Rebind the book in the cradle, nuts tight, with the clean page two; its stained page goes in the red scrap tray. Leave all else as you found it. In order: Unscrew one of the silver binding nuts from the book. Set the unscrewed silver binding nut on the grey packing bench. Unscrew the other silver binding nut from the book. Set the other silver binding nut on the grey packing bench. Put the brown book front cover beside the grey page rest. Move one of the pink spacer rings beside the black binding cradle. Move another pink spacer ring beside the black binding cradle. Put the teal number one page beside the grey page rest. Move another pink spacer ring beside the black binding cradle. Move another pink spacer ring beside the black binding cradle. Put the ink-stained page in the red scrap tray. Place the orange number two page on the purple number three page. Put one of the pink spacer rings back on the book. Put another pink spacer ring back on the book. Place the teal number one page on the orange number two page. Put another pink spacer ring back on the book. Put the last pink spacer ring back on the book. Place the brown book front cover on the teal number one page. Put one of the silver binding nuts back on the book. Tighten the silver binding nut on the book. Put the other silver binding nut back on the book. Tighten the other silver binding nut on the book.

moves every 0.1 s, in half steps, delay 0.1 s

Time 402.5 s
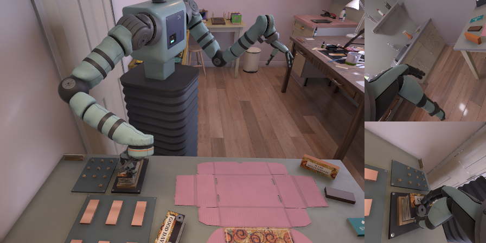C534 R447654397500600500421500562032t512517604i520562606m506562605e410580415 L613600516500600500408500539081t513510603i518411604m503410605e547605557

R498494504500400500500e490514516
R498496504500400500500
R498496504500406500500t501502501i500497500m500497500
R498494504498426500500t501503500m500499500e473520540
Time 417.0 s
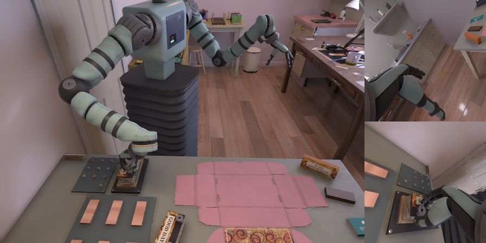C534 R447654397501600500411500546032t513517605i520562605m506562605e409580415 L613600516500600500408500539081t513510603i518411604m503410605e547605557

R498496504498400500500
R498496504498406500500t500503500i500497500m500497500
R498496504498426500500t500506499m499498500e473520540
R498496502500448500500t500503500
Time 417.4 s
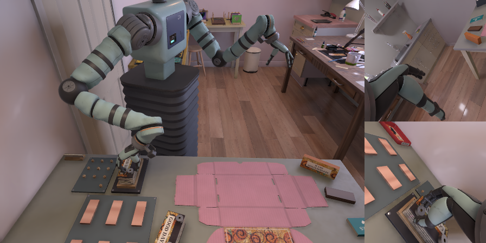C534 R447654398500600500402500479028t513519605i520560605m506560605e404584422 L613600516500600500408500539081t513510603i518411604m503410605e547605557

R500500502500472500500t500506500i500494500m500495500
R500504502
Rt500505500i500494500m500495500
R500498502500504500500t500500499i500495500m500495500
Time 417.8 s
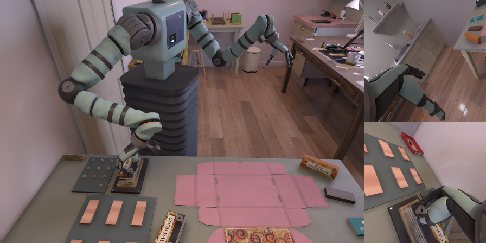C534 R447655397500600500406500467019t513524605i520554606m506556605e403585424 L613600516500600500408500539081t513510603i518411604m503410605e547605557

R500496502498520500500t500503499i500498499m500499499
R500496502498540500500t501508498i499497499m500497499e516504488
R500498502500566500500t501514496i499495498m500496498
R500496502502588500500
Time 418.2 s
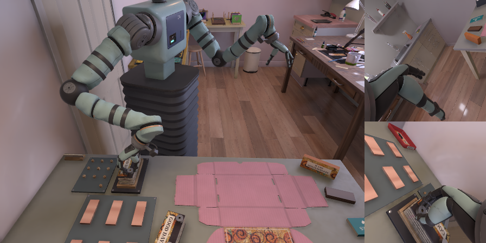C534 R447655397501600500400501496016t511525604i520553605m505555605e406585421 L613600516500600500408500539081t513510603i518411604m503410605e547605557

R500496502502598500500t503511497
R500496502500600500500t505511497i499494498e512482476
R498496500500600500500t507512497i499493498m499495498
R498496502500598500500t508514496i498492497m499493497
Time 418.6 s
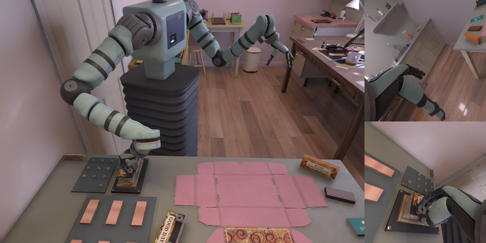C534 R447655397500600500424500565015t508526604i521553605m506554605e410581415 L613600516500600500408500539081t513510603i518411604m503410605e547606557

R498494500500578500500e490496506
R498496500500554500500t507511497i498493498m500496498
R498496502500528500500t502503500i499497500m500499500
Rt500499500i501500500m500501500
